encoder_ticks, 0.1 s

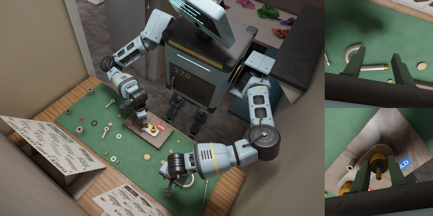R joints 56 39 -66 125 57 -102 107, 325 -153 89, 0 0 -100, -54 -84 0, 32. L joints 110 30 -118 85 99 -67 -125, 522 186 143, 0 0 -100, 4 -100 0, 50. Torso joints 498. Base. Camera 785 244 1058, -51 -29 -81, -57 82 7
2685,2490,1295,3466,2691,887,3267,32,3299,2384,708,3018,3178,1290,621,50,498,0,0,2048

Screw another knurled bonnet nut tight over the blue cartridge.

2680,2488,1298,3467,2687,884,3294,25,3300,2384,708,3018,3178,1290,621,50,498,0,0,2048
